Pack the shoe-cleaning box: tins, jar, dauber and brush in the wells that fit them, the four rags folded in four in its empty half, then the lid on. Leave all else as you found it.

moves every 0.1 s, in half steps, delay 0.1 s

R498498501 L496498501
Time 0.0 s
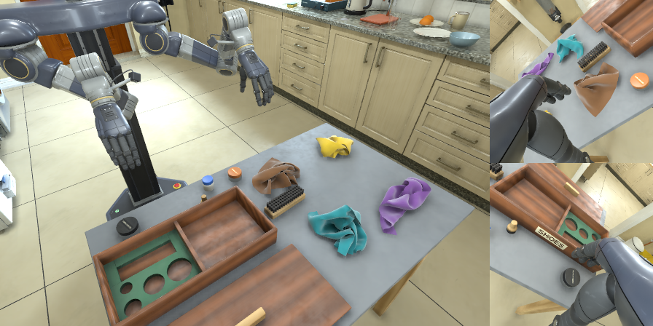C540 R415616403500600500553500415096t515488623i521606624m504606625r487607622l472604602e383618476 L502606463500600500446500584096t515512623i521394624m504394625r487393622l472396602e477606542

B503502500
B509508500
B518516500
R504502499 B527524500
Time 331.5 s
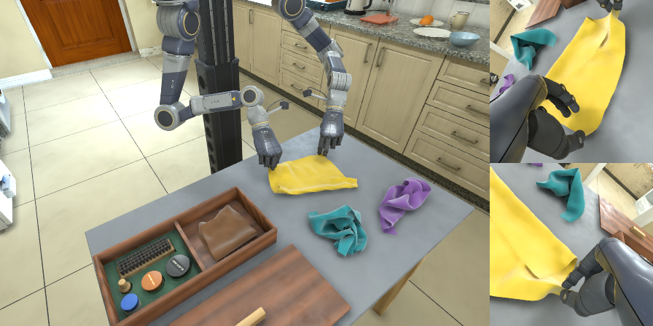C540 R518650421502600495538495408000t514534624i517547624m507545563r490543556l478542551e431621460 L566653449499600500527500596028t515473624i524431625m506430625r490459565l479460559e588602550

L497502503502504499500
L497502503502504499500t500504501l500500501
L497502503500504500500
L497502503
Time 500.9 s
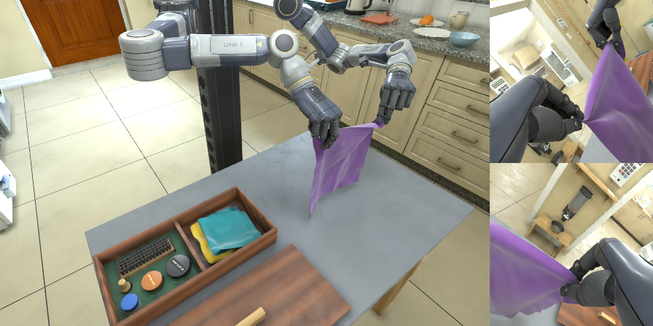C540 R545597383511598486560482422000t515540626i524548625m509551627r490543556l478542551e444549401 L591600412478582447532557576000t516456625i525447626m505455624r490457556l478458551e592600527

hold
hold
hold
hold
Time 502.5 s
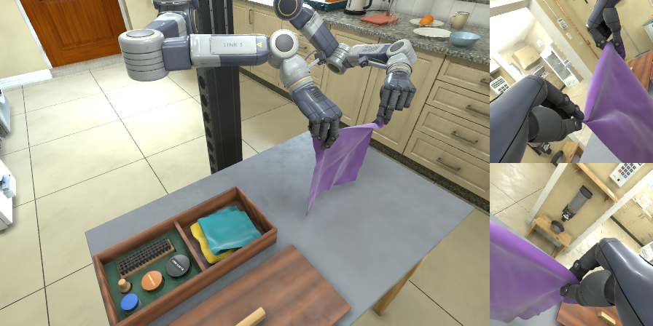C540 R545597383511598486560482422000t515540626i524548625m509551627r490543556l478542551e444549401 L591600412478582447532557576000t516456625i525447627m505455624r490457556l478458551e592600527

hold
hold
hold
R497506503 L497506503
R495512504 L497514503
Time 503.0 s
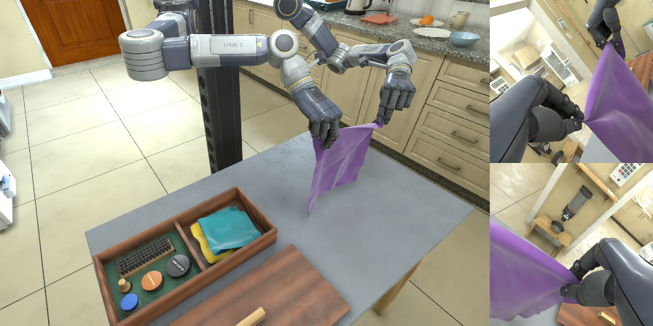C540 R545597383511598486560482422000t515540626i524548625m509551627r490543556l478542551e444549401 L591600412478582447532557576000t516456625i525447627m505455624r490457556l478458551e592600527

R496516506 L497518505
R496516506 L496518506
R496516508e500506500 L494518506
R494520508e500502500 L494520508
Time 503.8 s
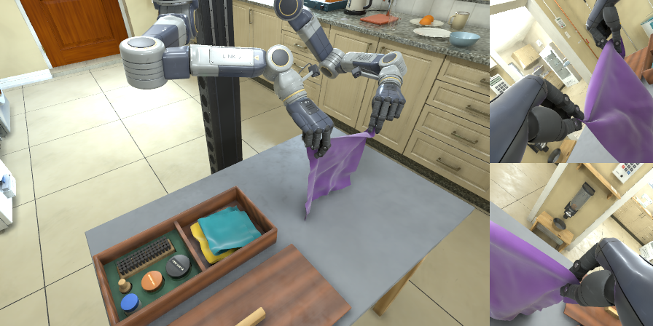C540 R542607387511598486560482422000t515540626i524548625m509551627r490543556l478542551e443553401 L589610416478582447531557576000t516456625i525447627m505455624r490457556l478458551e587605530

R479538532 L481536530
R476540536 L478538535e465522527
R475540538 L476538536e461522528
R474542542 L477538537e456524525
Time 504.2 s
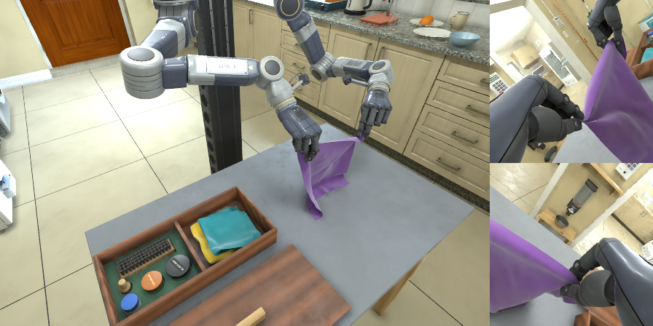C540 R538616394511598486560482422000t515540626i524548625m509551627r490543556l478542551e440559402 L585619422478582447531558576000t516456625i525447626m505455624r490457556l478458551e579611536

R472542543 L475538538e451526525
R472540543 L475538540e446524522
R472540543 L474536541e441524520
R470540544501500502500 L474534541e437522515
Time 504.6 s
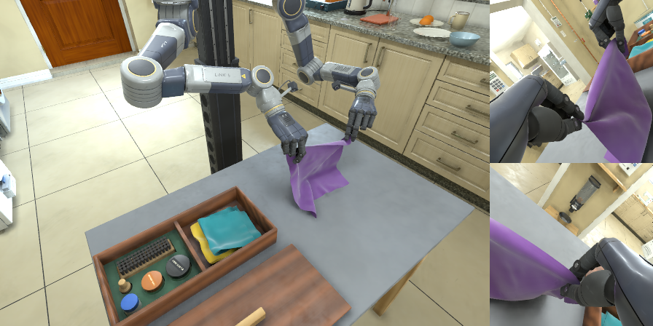C540 R532625403511598486560482422000t515540626i524548625m509551627r490543556l478542551e437565403 L580628431478582447531558576000t516456625i525447626m505455624r490457556l478458551e567617541

R471538546 L472534543e431522508
R471536546 L472532543e422520501
R472534543 L472530543
R472530543 L474526541
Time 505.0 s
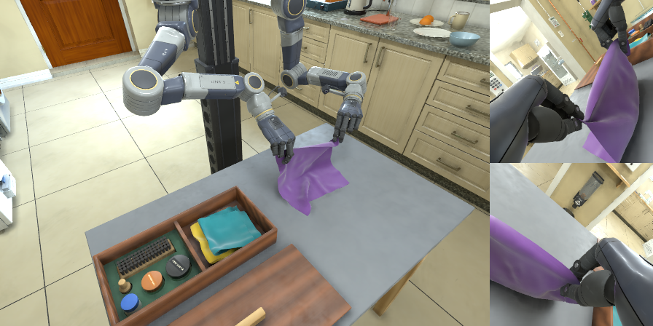C540 R526634413511598486560483422000t515540626i524548625m509551627r490543556l478542551e435572405 L574635440478582447531558575000t516456625i525447626m505455624r490457556l478458551e550622543

R474526542e496520508 L475522538504502499500
R475522540503500501500e498514507 L473518539508502497500e412498441
R475518538503500503500e498514507 L475514538509500497500e426492451
R475514538e498516507 L475512538509502497500e442488467
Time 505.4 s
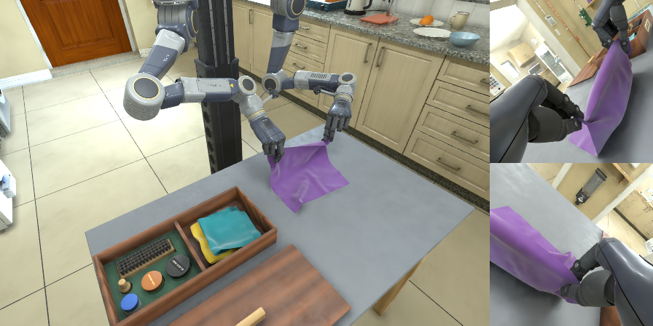C540 R519640423510599487560484421000t515540626i524548625m509551627r490543556l478542551e434578408 L568640449479584449532555577000t516456625i525447626m505455624r490457556l478458551e524623529

R477514539503500501500e498516507 L477512539509502497500e452488472
R479514537503500503500e498514507 L479510537508500497500e459488478
R487506523e499508504 L485506524e478494491
Re500502500 Le497498499
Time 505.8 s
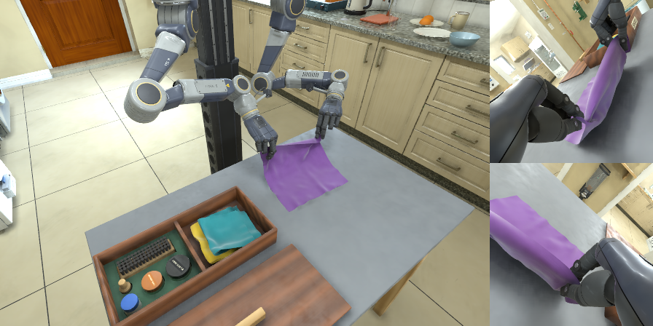C540 R515643430508599489560486421000t515540626i524548625m509551627r490543556l478542551e433581409 L564642456481586453533551580000t516456625i525447626m505455624r490457556l478458551e515621524

R501500502500500500500
hold
R499500503
hold
R500498500 L500498500
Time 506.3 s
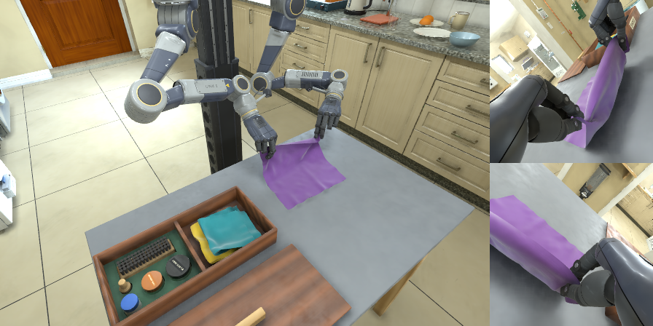C540 R515643430509599489560486421000t515540626i524548625m509551627r490543556l478542551e433581410 L563642456481586453533550580000t516456625i525447626m505455624r490457556l478458551e515620524

R508492485503502503500 L503496491
R513486470506502504500 L508494480500496500500
R518482466508502504500 L511494477
R518480466508504504500e507476489 L511494475500496500500
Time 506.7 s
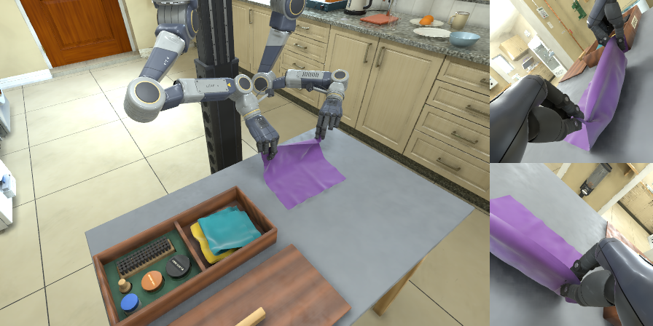C540 R516641426507599491559489420000t515540626i524548625m509551627r490543556l478542551e433579409 L564642454481586453532550580000t516456625i525447627m505455624r490457556l478458551e516621525

R518484466506504506500e511478488 L511494475500494500500
R516486467506502506500e509480490 L509496478
R514492468506502504500e506480492 L509498478500498500500
R515498470508500504500 L511500475502498499500
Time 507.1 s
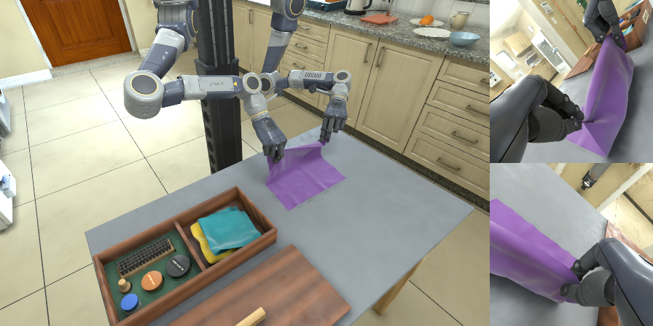C540 R520638419502600497558496419000t515540626i524548625m509551627r490543556l478542551e435575406 L567641448483587453530550581000t516456625i525447627m505455624r490457556l478458551e522623529

R515502470508500504500 L511504475
R513504470506500504500 L511504475501500497500
R511508471506500504500 L509504476501500497500
R511508471508500504500 L509506476502500499500e558500523
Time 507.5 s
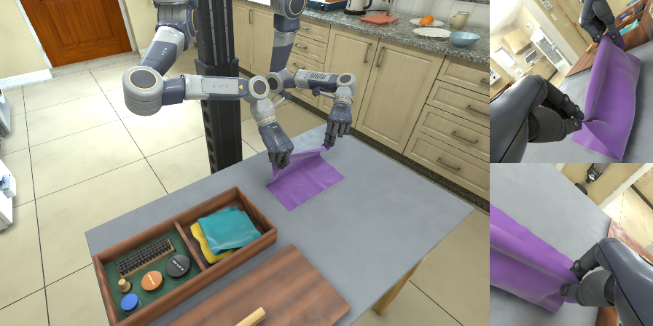C540 R524639411498600503558503418000t515540626i524548625m509551627r490543556l478542551e436572405 L570642441484588455530548583000t516456625i525447627m505455624r490457556l478458551e538624538

R512512473508500506500 L509508476502498499500e553498514
R510514473506500506500 L507510477501498497500
R510516473506500504500 L508512478501500497500
R509518476508500504500e516496497 L506514479502500499500
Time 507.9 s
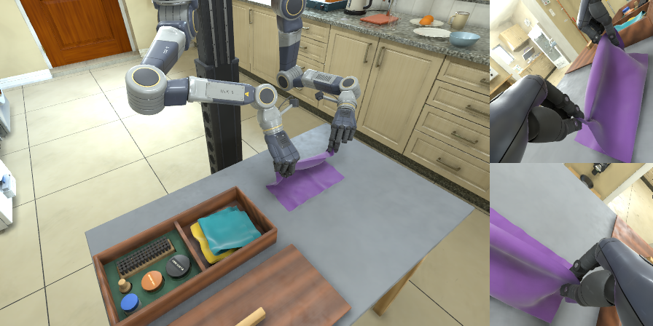C540 R526642405494599508557510419000t515540626i524548625m509551627r490543556l478542551e438571405 L572644436484589457530546584000t516456625i525447627m505455624r490457556l478458551e546623540

R509520476508500504500 L506514481502500499500
R509520476506500504500 L506514481502500499500
R508520478506500504500 L507514483
R508520478506500504500 L505516484501500497500
